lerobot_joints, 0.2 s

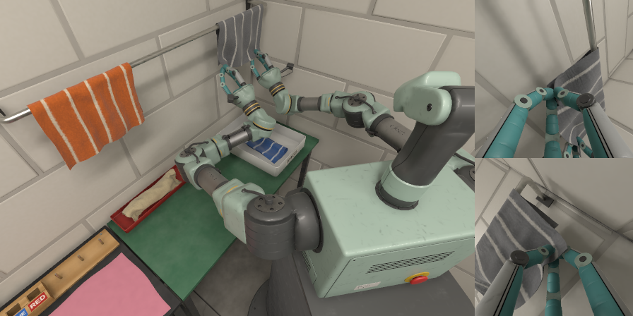R joints 88 -4 -119 45 -33 -69 -1, 784 96 1184, 74 38 56, 50 25 -83, 0, tips 0 -9 147, 3 4 146, -6 3 148. L joints 68 30 -77 102 -15 -116 -61, 651 231 1199, 71 43 56, -48 -29 83, 0, tips 0 7 148, 4 -5 147, -4 -7 148. Torso joints 350. Base. Camera -196 307 1625, 69 -9 -72, -15 -99 -3
{"right_j1.pos": 88.2, "right_j2.pos": -4.3, "right_j3.pos": -119.4, "right_j4.pos": 44.8, "right_j5.pos": -33.1, "right_j6.pos": -68.8, "right_j7.pos": -1.4, "right_grip.pos": 0, "right_thumb_x.pos": 0.0, "right_thumb_y.pos": -8.9, "right_thumb_z.pos": 147.2, "right_index_x.pos": 3.0, "right_index_y.pos": 3.8, "right_index_z.pos": 146.5, "right_middle_x.pos": -6.4, "right_middle_y.pos": 2.9, "right_middle_z.pos": 147.5, "left_j1.pos": 67.7, "left_j2.pos": 30.4, "left_j3.pos": -76.7, "left_j4.pos": 101.7, "left_j5.pos": -14.7, "left_j6.pos": -116.3, "left_j7.pos": -60.6, "left_grip.pos": 0, "left_thumb_x.pos": 0.0, "left_thumb_y.pos": 6.9, "left_thumb_z.pos": 147.7, "left_index_x.pos": 4.5, "left_index_y.pos": -4.9, "left_index_z.pos": 147.0, "left_middle_x.pos": -4.4, "left_middle_y.pos": -6.7, "left_middle_z.pos": 148.0, "t1.pos": 349.5, "forward.pos": 0.0, "left.pos": 0.0, "turn_left.pos": 0.0}

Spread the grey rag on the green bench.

{"right_j1.pos": 88.2, "right_j2.pos": -4.3, "right_j3.pos": -119.4, "right_j4.pos": 44.8, "right_j5.pos": -33.1, "right_j6.pos": -68.9, "right_j7.pos": -1.4, "right_grip.pos": 35, "right_thumb_x.pos": 0.0, "right_thumb_y.pos": 24.9, "right_thumb_z.pos": 122.5, "right_index_x.pos": -31.0, "right_index_y.pos": -18.2, "right_index_z.pos": 108.5, "right_middle_x.pos": 33.6, "right_middle_y.pos": -19.0, "right_middle_z.pos": 107.0, "left_j1.pos": 67.7, "left_j2.pos": 30.4, "left_j3.pos": -76.7, "left_j4.pos": 101.7, "left_j5.pos": -14.7, "left_j6.pos": -116.3, "left_j7.pos": -60.6, "left_grip.pos": 37, "left_thumb_x.pos": 0.0, "left_thumb_y.pos": -27.1, "left_thumb_z.pos": 121.4, "left_index_x.pos": -31.6, "left_index_y.pos": 18.1, "left_index_z.pos": 108.0, "left_middle_x.pos": 34.0, "left_middle_y.pos": 19.8, "left_middle_z.pos": 105.8, "t1.pos": 349.5, "forward.pos": -0.1, "left.pos": 0.0, "turn_left.pos": 0.0}
